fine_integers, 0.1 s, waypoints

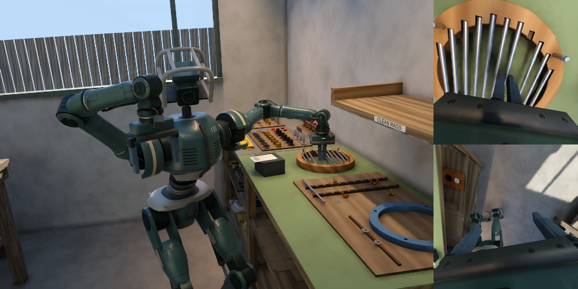R 383 -323 315, 0 0 -100, 0 -100 0, 110. L 198 649 40, 0 0 -100, -64 -77 0, 7. Base. Camera 1218 -713 623, -78 56 -28, 60 80 -7
38333,-32262,31489,31413,-14,6,11000,19773,64856,3989,-29562,10612,39,699,0,0,0

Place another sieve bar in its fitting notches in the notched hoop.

38352,-32278,31453,31414,-15,7,11000,19754,64868,3862,-29578,10581,71,1698,-2,-4,-1
